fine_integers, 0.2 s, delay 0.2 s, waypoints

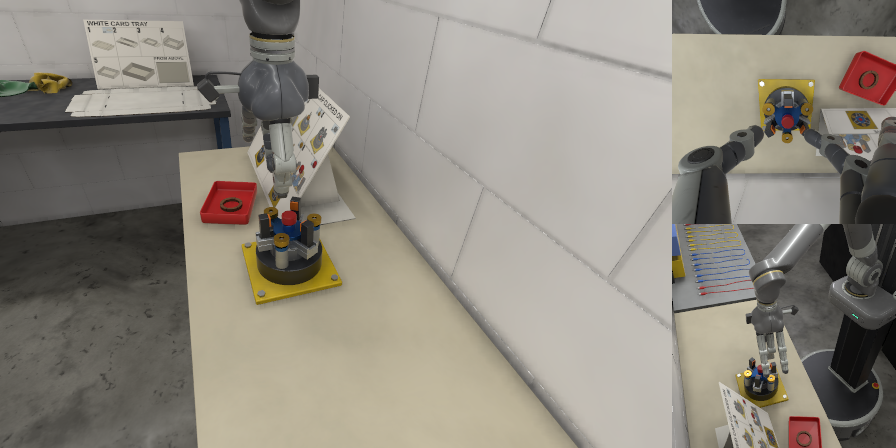R 617 73 230, 1 1 -100, 37 93 2, 55, tips 0 -40 176, 30 123 158, 0 38 178, -30 124 158. Camera 337 -386 523, 54 59 -60, 77 -64 7
61726,7274,23000,5969,30807,245,5468,0,-3978,17583,3034,12305,15849,0,3820,17817,-3034,12400,15753

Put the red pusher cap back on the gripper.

58600,6619,26000,5896,30852,265,10357,0,-6788,17586,3034,12363,15752,0,6491,17820,-3034,12416,15739
